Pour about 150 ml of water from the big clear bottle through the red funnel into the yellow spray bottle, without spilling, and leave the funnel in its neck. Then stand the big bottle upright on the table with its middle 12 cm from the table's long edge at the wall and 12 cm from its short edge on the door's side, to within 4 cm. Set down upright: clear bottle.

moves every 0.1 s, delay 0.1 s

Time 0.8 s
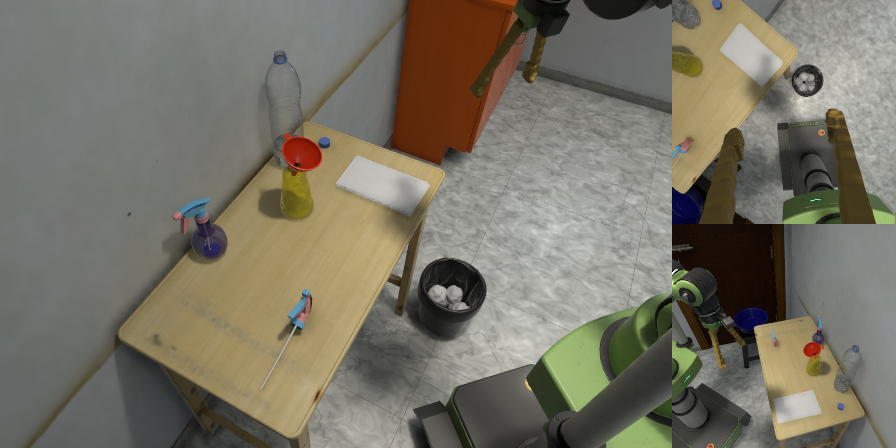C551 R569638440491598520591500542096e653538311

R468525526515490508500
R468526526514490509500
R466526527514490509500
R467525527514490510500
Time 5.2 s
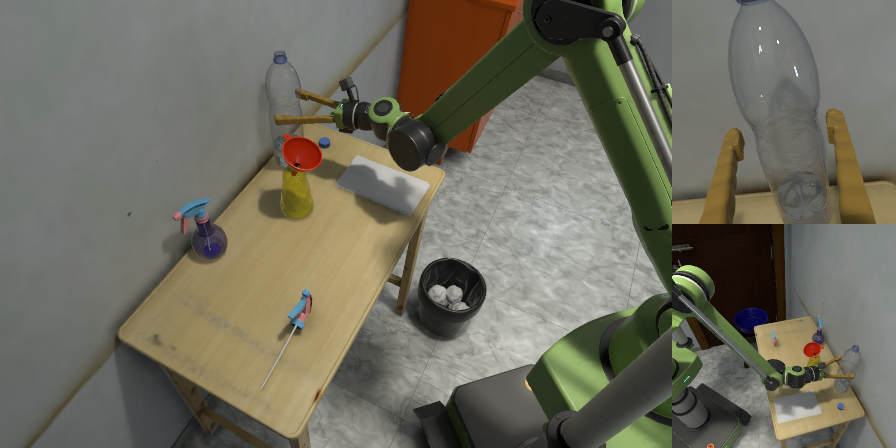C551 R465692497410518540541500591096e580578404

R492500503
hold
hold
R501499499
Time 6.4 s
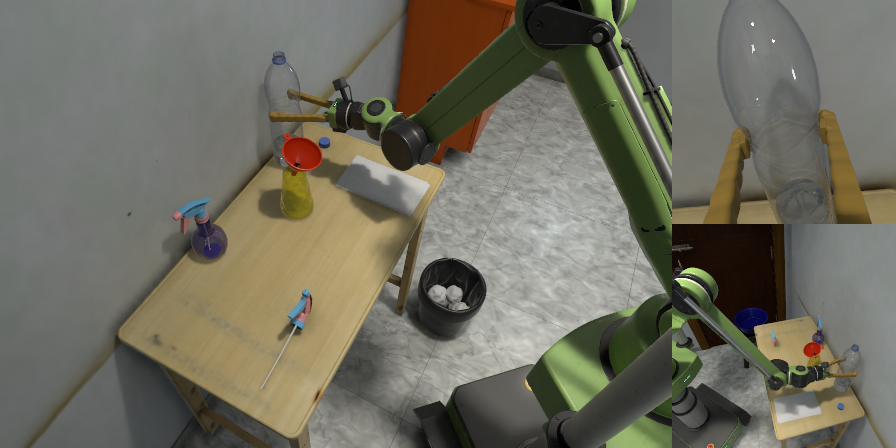C551 R463693499410517540541500591079e578580405

R500499499500500500490
R500498499500500500490
R500495499500500500490
R501491498500500500490
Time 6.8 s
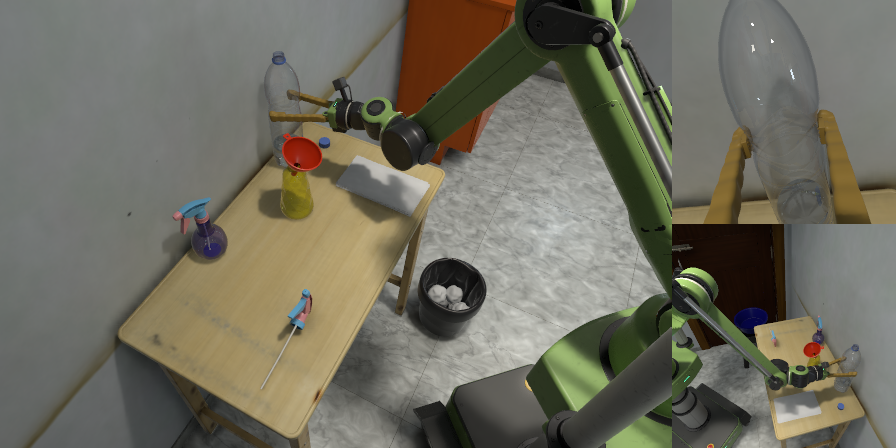C551 R462693499410517540541500591077e578580405

R503485497502500499500
R504480497504501498500
R506478496506503496500
R508478496508504495500
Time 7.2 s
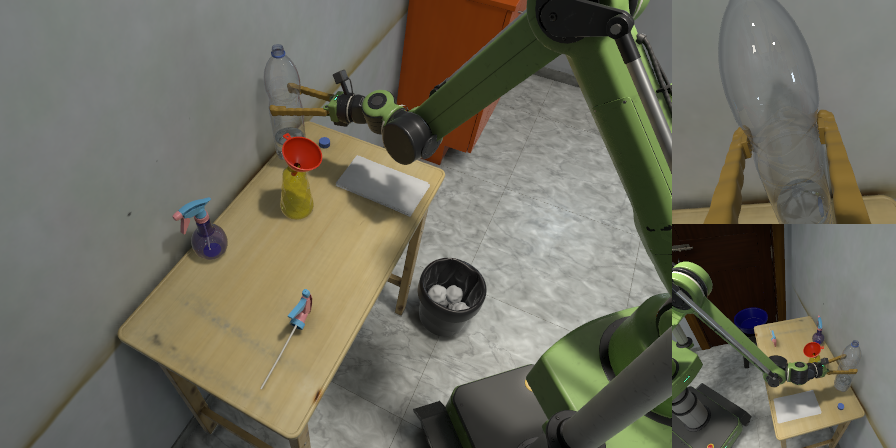C551 R464687498411518542542495591076e580576402

R511482496511505493500
R513486497513506491500
R517489496513507491500
R521491497512507491500
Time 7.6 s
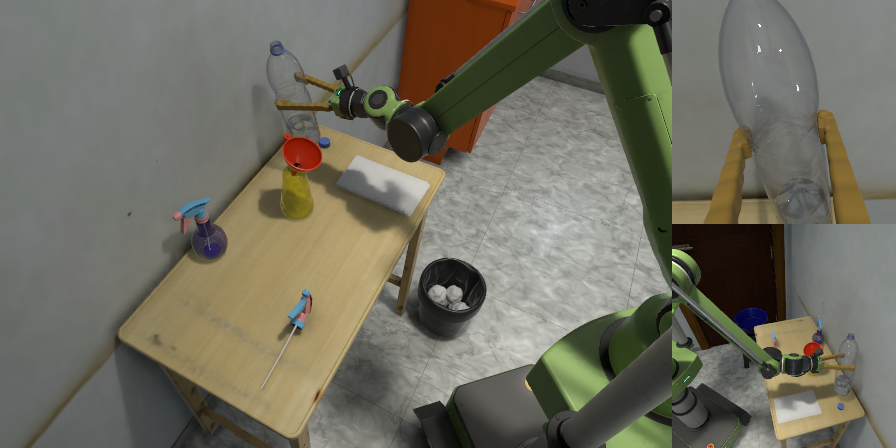C551 R469680497417521552547474584076e584568394

R525494498512507490500
R527495498512507490500
R527497497511507490500
R526499497510507490500
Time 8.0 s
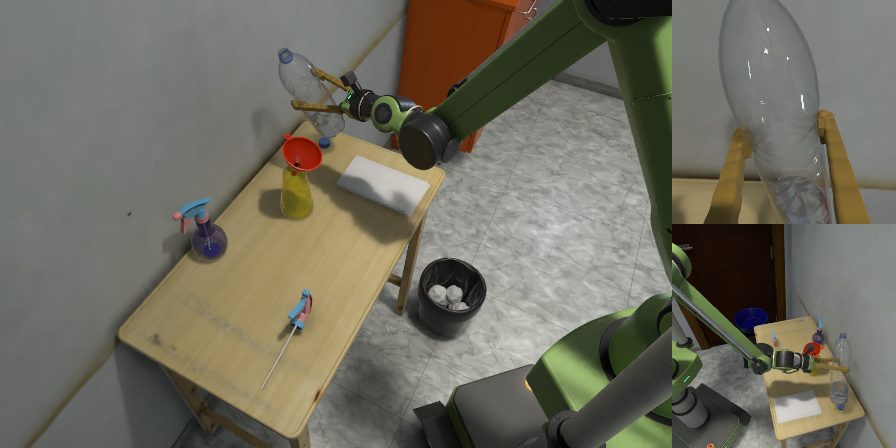C551 R480678496427522564550453573076e587563389

R525500497509507491500
R525501496508506491500
R526501496508506491500
R526502495508507490500
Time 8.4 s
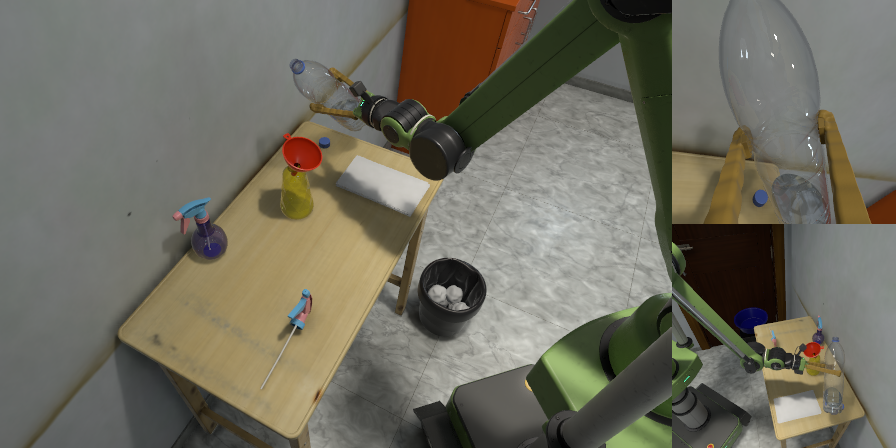C551 R491679495436522573548437561076e588560386

R526503494508508489500
R527504491509508489500
R529505489509508488500
R528505487509509487500
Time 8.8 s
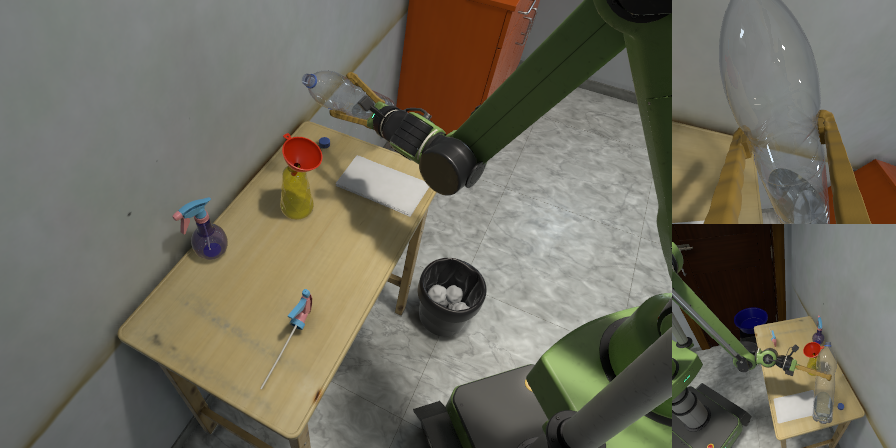C551 R503681492448522583543423547076e589559384

R525505484508509486500
R520505480508509486500
R516505477508510486500
R510503473507510486500
